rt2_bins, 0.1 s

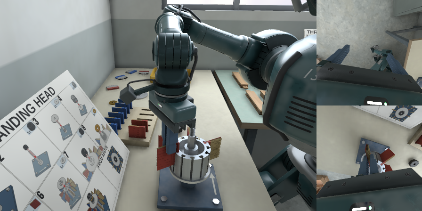R 399 35 146, 0 -1 -100, 35 -94 1, 6. L -3 561 175, -1 0 -100, 84 -54 -1, 110. Base. Camera 472 428 449, -11 -88 -45, -99 12 0

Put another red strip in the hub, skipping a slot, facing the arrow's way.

0 128 128 123 128 128 129 255 128 128 128 128 128 128 0 128 128 128
